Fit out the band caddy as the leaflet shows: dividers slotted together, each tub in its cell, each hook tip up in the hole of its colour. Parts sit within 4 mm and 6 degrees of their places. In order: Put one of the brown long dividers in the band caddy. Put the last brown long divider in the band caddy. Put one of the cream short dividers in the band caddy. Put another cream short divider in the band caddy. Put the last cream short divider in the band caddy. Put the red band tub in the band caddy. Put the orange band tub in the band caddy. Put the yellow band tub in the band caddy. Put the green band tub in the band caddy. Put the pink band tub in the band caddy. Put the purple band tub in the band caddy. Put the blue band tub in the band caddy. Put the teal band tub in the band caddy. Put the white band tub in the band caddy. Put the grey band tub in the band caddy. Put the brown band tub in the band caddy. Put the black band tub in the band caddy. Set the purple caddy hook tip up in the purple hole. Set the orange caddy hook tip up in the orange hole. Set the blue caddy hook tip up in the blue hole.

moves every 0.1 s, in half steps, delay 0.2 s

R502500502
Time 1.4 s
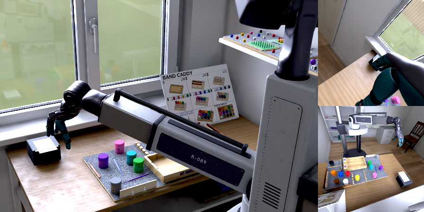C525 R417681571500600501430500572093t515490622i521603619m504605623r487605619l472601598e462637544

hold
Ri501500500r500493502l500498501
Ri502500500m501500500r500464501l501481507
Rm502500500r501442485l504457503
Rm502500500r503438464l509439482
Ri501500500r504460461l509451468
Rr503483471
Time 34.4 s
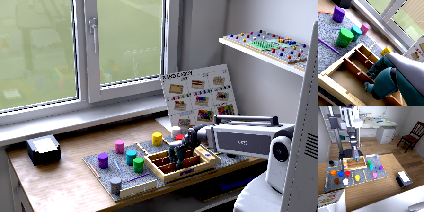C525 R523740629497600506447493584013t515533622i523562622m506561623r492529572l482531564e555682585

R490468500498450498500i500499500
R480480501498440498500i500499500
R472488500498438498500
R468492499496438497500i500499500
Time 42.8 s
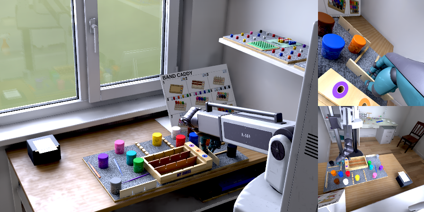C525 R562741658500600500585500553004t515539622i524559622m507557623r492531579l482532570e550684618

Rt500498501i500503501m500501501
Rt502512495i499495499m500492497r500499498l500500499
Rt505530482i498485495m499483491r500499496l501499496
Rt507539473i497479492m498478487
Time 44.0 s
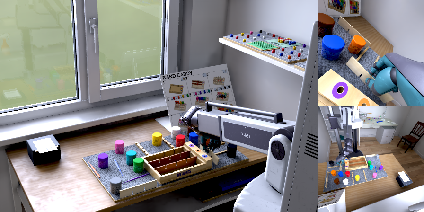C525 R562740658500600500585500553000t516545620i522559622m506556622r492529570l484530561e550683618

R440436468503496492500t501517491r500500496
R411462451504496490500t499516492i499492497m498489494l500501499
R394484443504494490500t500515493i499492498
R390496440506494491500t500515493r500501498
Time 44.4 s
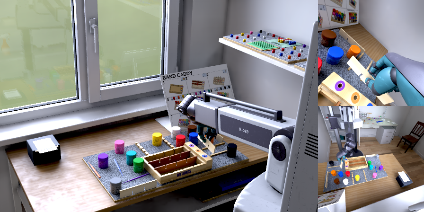C525 R557726656502600501584497555000t517544620i523559622m506555622r492528567l483530558e544671614

R388502440504494490500t499514493m501490495r500501498
R390502440504494490500
R394506443503494492500i499493498
R398512443503494492500m499491495
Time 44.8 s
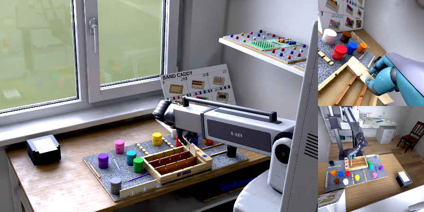C525 R532722642511599506581488558000t516543620i523559622m506555622r492529565l483531557e522671601

R422524457501494494500r499500498
R451536474501496496500
R479528491500498498500
R494512499t498514494
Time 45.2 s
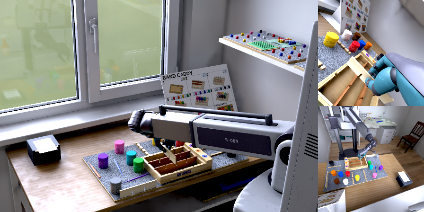C525 R511725630517598509577481561000t517543620i523559622m507555622r492529564l483531557e503676590

hold
hold
R502502500495494505500
R504502501493490509500
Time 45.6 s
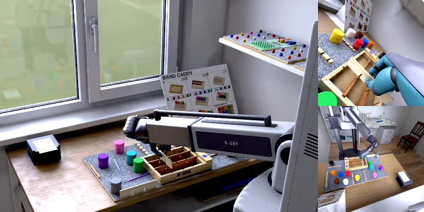C525 R508729629518598510576480562000t516543620i523559622m507555622r492529564l483531556e500679588

R504506503
R502510502
R502512502500500502500
R502510502
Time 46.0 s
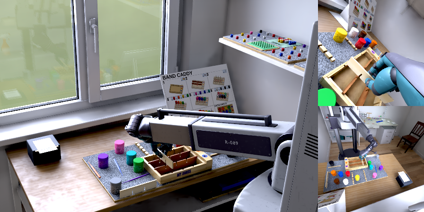C525 R509729628514599507574485565000t516543621i523559622m507555622r492529564l483531556e503678588

R500510502
R500512500
R500510500
R500506502
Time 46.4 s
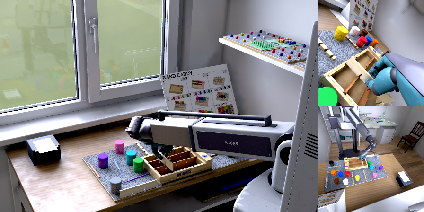C525 R509732629513599507574486566000t516543621i523559622m507555622r492529564l483531556e503680588

R499504504
R499502506
R500504502504500501500
R500504500508500503500
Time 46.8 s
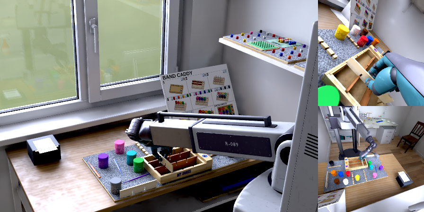C525 R509733628513599507574486566000t516543621i523559622m507555622r492529564l483531556e503681588

R502506498
R502508500
hold
R500502502t497514494i499494498m498491496
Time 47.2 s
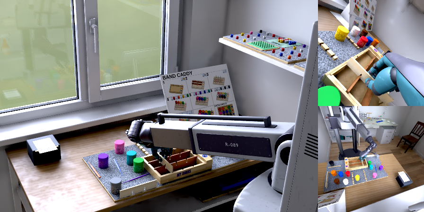C525 R509734629511599511574484565000t516543621i523559622m507555622r492529564l483531556e504682587

hold
hold
R500508500500498502500
R500516500
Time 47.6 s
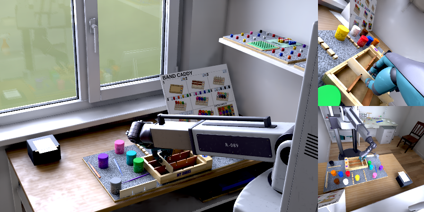C525 R509735629511599511574485565000t516543621i523559622m506556622r492529564l483531556e504683587

R502520502
R502518502498500502500t498510495i500495498m500492496r500500499
R500512502t499503499i500498500m500497499
R500508500500500500500t500499500i500501500m500501500r499500500l499500500
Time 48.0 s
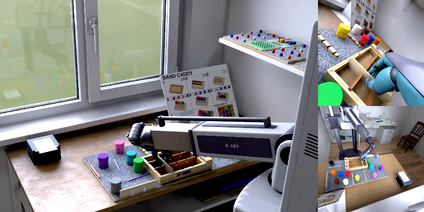C525 R509738629510599511574485566000t515544621i523560622m505556622r492529564l483531556e504685587

Rr499500500l499500500
Rt500499500i500501500m500501500r500500499l501500500
Ri500502500m500501500r501500500l501500500
Rt500499500i500502500m500502500
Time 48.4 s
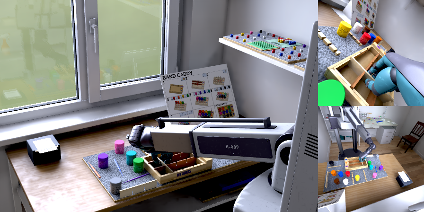C525 R509740628510599510574486566002t516542621i523561623m506557623r492529564l482531556e504687587

hold
Ri500500499
Rt499495500i500501500m500502500r499500504l500501504
R500492502t499494500r499501510l500500506
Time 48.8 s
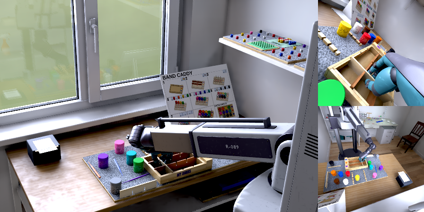C525 R509740628510599510574486566005t516541621i523563623m506559623r492529564l483531556e504687587

R501468504t500494501l500500507
R508448511t500497501m501501500r500502508l500500509
R534444542498504502500i501499500r500502505l500501509
R559456572497508504500t500499500i501498500l500501506
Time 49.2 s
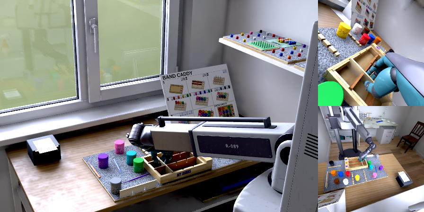C525 R509737629510599510574486566012t515536621i523564623m506561623r492529572l482531562e504684587

R576476593497508504500i500498500
R583492600497508504500l500501502
R583498602497508504500i500499500
R581500602497506504500
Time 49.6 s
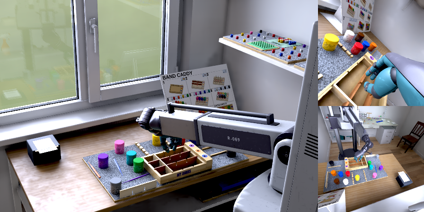C525 R520727642508599508577489563013t515534622i524562623m507561623r492531578l482532569e514675600

R583502602497506504500l500500501
R583502600497508504500
R583502602499508504500
R583500604499508504500
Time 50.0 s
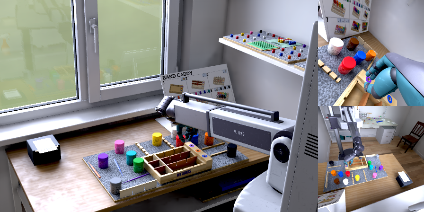C525 R536727661506600505580493559013t515534622i524561623m507561623r492531578l482533570e529674621

R583500602498508502500
R583502602498508502500
R581504600499506504500
R574510593499506504500
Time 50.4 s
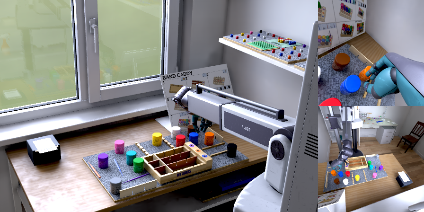C525 R554727683503600502584497554013t515534622i524561623m507561623r492531578l482532570e543673644

R549526560500506502500
R522538530
R507528509
hold
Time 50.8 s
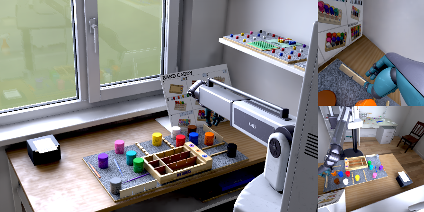C525 R572730704500600500587500550013t515534622i524561623m507561623r492531578l482532570e556675663

R498500500500500500500
hold
R500502500
R502512498
R504522499
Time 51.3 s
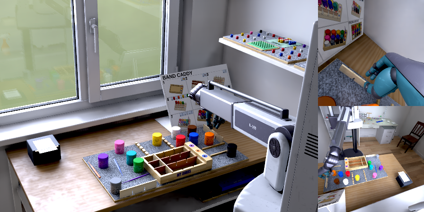C525 R573733705500600500587500549013t515534622i524561623m507561623r492531578l482532570e557679664

R502526500
R500526500
R498522500
R498518500t500502500i500498499m500498500
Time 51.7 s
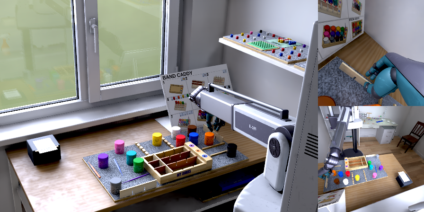C525 R573737705500600500587500549013t515534622i524561623m507561623r492531578l482532570e558682664

R500512500t500505500i500495499m500495500
R500508500i500497499
Rt500504500i499500500m500495500
Rt500504500i500501500m500495500
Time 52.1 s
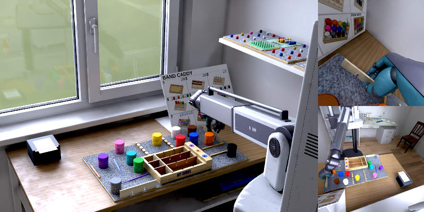C525 R573741704500600500587500549009t515535622i524559622m507560623r492531578l482532570e558685664

Rt500504500m500495500
Rt500499500m499500500
Ri500501500
Rm500500499
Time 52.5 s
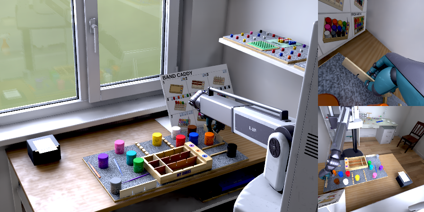C525 R573742704500600500587500549003t515539622i524559622m507555623r492531578l482532570e558686664

hold
Rt501511496i499501500m500494497
Rt504527487i498492498m499486493r500499496l501499497
Rt506539475i497483494m498479488
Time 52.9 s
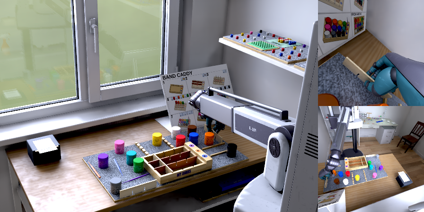C525 R573742704500600500587500549005t515537622i524559622m506555623r492531578l482532570e558686664

Rt506538474i497479492m497478486r500499496l502499496
Rm495477485r500499496l502500496
Rr500499496l502500496
Rr500499496l501499496
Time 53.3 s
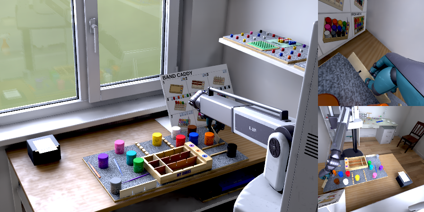C525 R573742704500600500587500549000t517543620i523559622m507554622r492531575l482531567e558686664

Rt504536474r500499496l501499496
Rt503534477i496482493m497478486
Rt501518491i498491497m499489494r500500499l500500499
Rt501500500i500501500m499500500r500501502l500501502
Rt500499500m499501500
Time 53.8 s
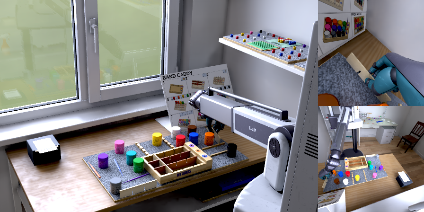C525 R573742704500600500587500549000t517543620i524558622m507554622r492529570l484530561e558686664

Ri500501500m499500500
Rt499500500m500500499l500500501
Rt500499499i500501500m500501499
Rt500498499i500503500m500503499
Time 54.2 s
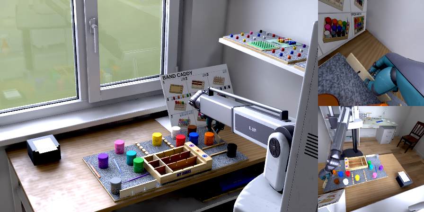C525 R573742704500600500587500549002t518541621i524560622m506556623r492530572l483531562e558686664

Rt500498499
Rm500502500l500500501
Rt498496502i499504501r499501506l499501506
Rt498500502i499501501m500497501l499502508
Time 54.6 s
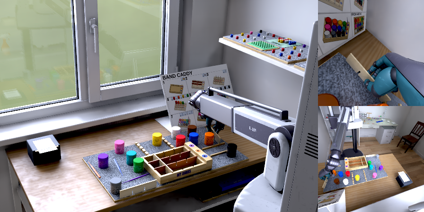C525 R573742704500600500587500549006t517539620i524563622m507558622r492530572l483531563e558686664

Ri499499501
Rt499504501i500496500m500496501
Rt499505500i500495499m500495500
Rt499505500i500495499
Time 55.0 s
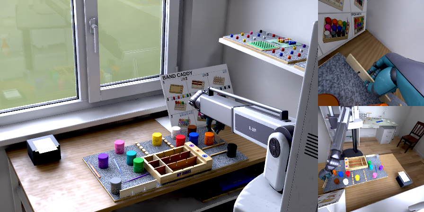C525 R573742704500600500587500549008t516538622i524565623m507557623r491531578l482532569e558686664

Rt500500499m500499499
Ri500499500
Rt500502499i500504501m499497499
Rt502521491i499495499m499489495r500499497l501500499
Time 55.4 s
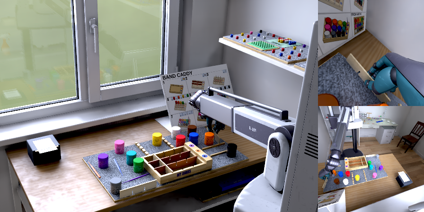C525 R573742704500600500587500549002t515540623i524560622m507554624r491531579l482532570e558686664

Rt505536480i497485495m498481490r500499496l501499496
Rt507543470i496477491m497476485
Rt506541471i497479492r500499496l501499496
Rm497475484r500499496l501500496
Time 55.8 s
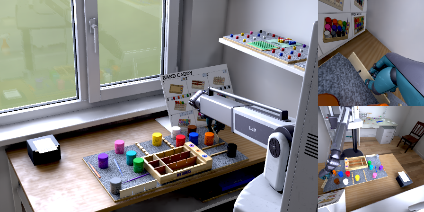C525 R573742704500600500587500549000t516542622i523560622m507553623r491531577l482532568e558686664

Rt506541470i492484494m497474483r500499496
Rr500499496l501500496
Rr500499496l501500496
Ri496482493r500499496
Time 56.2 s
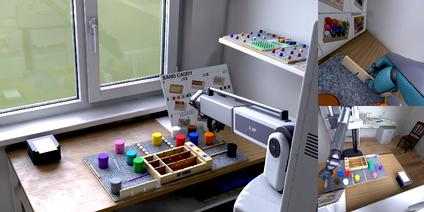C525 R573742704500600500587500549000t516543622i528556621m507554624r491530573l483531563e557686664

R500484500i497481492r500499496l500500496
R500458500r500500496
R497434495t506540471r500500496
R491418491
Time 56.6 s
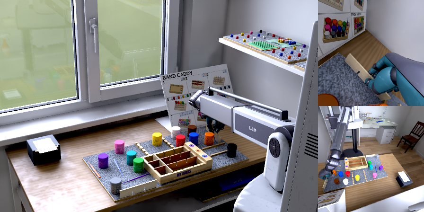C525 R573741704500600500587500549000t516543622i524558622m506554624r491528568l484531559e558685664

R473432465500498498500r500500497
R449458429501496496500
R432480404501494496500
R427494397501494496500
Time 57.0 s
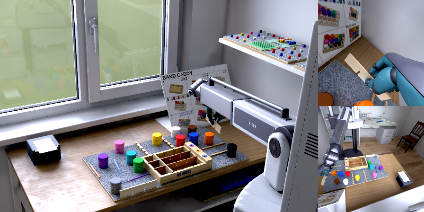C525 R571726701500600500587500550000t516543622i524558622m506554624r492528565l483531556e555672660

R426502395501494496500
R426502395
R425500397498496498500
R425502399498494498500
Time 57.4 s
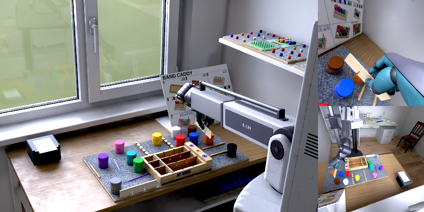C525 R556723679503600502584496554000t516543622i524558622m506554624r492528565l483531556e543670638

R425502397500494498500
R427502397500496498500
R425504397499496496500
R427508399499494496500
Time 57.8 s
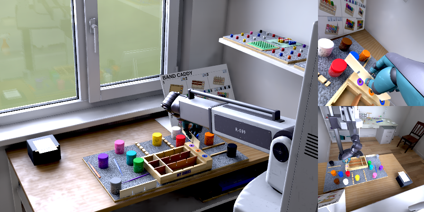C525 R540723657505600503582494557000t516543622i524558622m506554624r492528565l483531556e530670616

R440520418t505539472m497473482r500501498
R462534447498496500500
R481532477
R493516493
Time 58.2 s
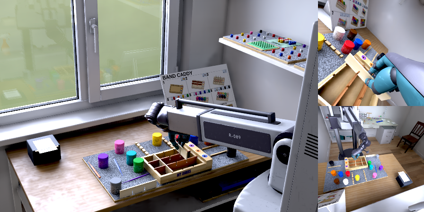C525 R525725636508600504580492559000t516543622i524558622m506554624r492528565l483531556e518672597

hold
hold
hold
hold
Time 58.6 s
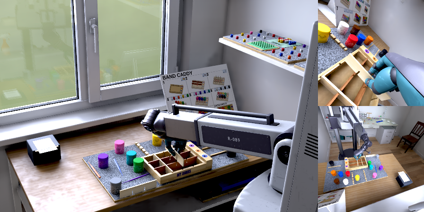C525 R522729633508600503579492560000t516543622i524557622m506554624r492529564l483531556e516675594

hold
R499500504
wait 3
R498500502499492496500
R493502503495486493500
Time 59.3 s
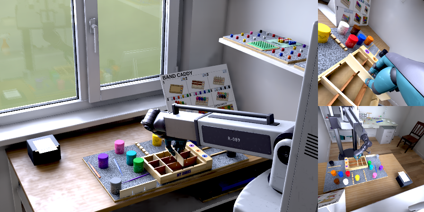C525 R522729633508600503579492560000t516543622i524557622m506554624r492529564l483531556e516675594

R493506503t504539473
R497510504498496500500
R500512502
R502512500500500500500
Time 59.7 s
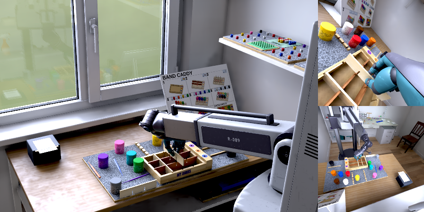C525 R521730633510599501575491565000t516543622i524557622m506554624r492529564l483531556e515676594

R502512500
R500512500
R500508500
R500506502
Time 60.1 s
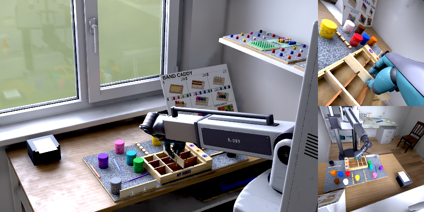C525 R522732633510599501575491566000t516543622i524557622m506554624r492529564l483531556e515678594

R499504504
R497502506
R500504502504500503500
R502506500508500503500
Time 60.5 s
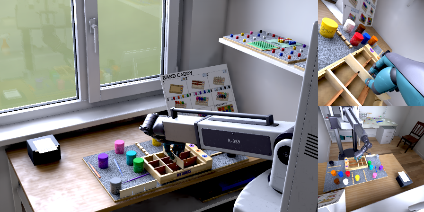C525 R522734633510599501575491566000t516543622i524557622m506554624r492529564l483531556e515679594

R502508498
R500508500
hold
hold
